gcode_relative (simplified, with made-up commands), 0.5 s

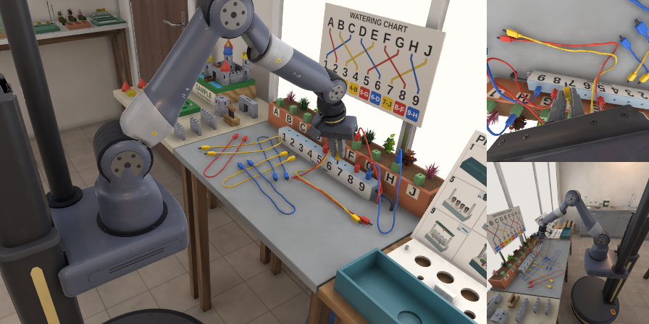R 630 -97 938, 31 0 -95, -44 89 -15, 12. Base. Camera -159 -787 1532, 48 70 -53, 83 -55 1

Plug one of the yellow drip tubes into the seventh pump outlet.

G91 G1 X36.2 Y9.8 Z-18.9 A15.3 B-16.1 C-11.8 S0.0
